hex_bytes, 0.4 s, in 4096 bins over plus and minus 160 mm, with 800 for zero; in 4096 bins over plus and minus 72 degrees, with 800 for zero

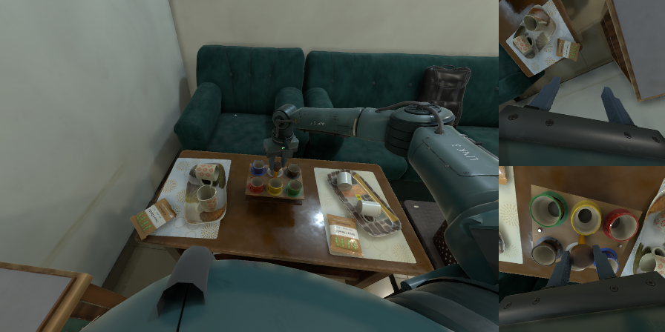R 105 503 491, -1 100 0, -95 -1 -32, 36. L -458 176 230, 3 99 13, -73 11 -68, 70. Base. Head -14 46. Camera 1212, 0 72 70, 100 0 0

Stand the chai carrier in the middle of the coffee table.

7F77AFA96800800800FFF8008008008008008005C4800800800800800
